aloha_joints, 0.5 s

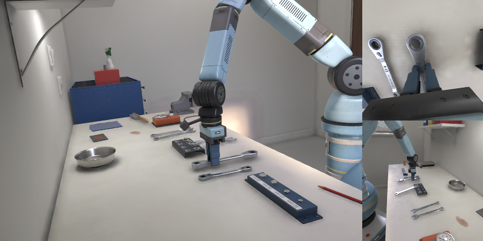R joints -12 41 37 122 -47 32 -141, 561 358 20, 0 0 -100, 71 -71 0, 17. Camera 217 1195 372, 46 -86 -22, -89 -46 -9
[-0.208, 0.721, 0.647, 2.122, -0.828, 0.567, -2.459, 0.18]

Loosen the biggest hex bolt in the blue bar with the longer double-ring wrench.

[-0.189, 0.552, 0.682, 2.183, -0.616, 0.605, -2.197, 0.00]
